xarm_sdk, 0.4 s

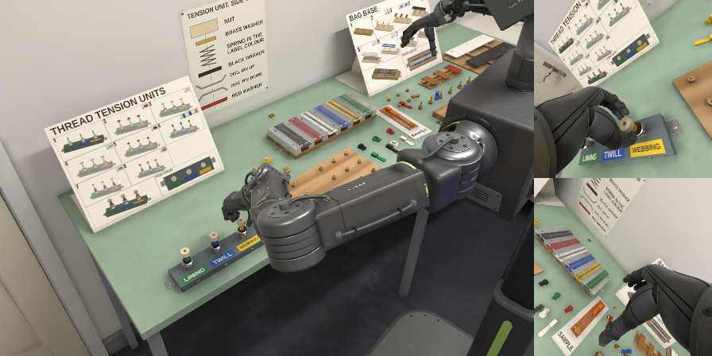R 442 -358 291, 0 0 -100, 100 0 0, 81, tips 13 -10 103, 18 89 104, 3 90 105, -11 90 102, -24 88 86. L 488 344 82, 0 0 -100, -98 -19 0, 30, tips 13 -18 105, 20 -60 105, 6 -61 106, -8 -34 55, -18 -33 50. Base. Camera -157 873 933, 54 -53 -65, -72 -69 -4
right.set_servo_cartesian([441.6, -358.1, 291.0, -179.9, -0.1, 90.0])
right.set_gripper_position(850)
right.move_thumb(12.5, -10.4, 103.3)
right.move_index(17.7, 89.0, 104.3)
right.move_middle(3.3, 89.6, 105.3)
right.move_ring(-10.5, 89.9, 102.2)
right.move_little(-23.7, 87.8, 85.8)
left.set_servo_cartesian([487.9, 343.6, 82.0, -180.0, 0.2, -79.2])
left.set_gripper_position(317)
left.move_thumb(12.6, -18.0, 104.5)
left.move_index(19.8, -60.3, 105.3)
left.move_middle(5.7, -61.1, 105.7)
left.move_ring(-8.3, -33.9, 55.4)
left.move_little(-18.0, -32.9, 49.9)
base.move(0.0, 0.0, 0.0)

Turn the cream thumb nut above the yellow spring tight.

right.set_servo_cartesian([441.6, -358.0, 291.1, -179.9, -0.1, 90.0])
left.set_servo_cartesian([488.0, 343.4, 81.9, -180.0, 0.3, -79.2])
left.set_gripper_position(195)
left.move_thumb(12.6, -23.0, 104.5)
left.move_index(19.8, -55.3, 105.3)
left.move_middle(5.7, -54.0, 105.8)
left.move_ring(-8.4, -33.9, 55.0)
left.move_little(-17.6, -33.1, 49.4)
base.move(0.1, 0.0, 0.0)
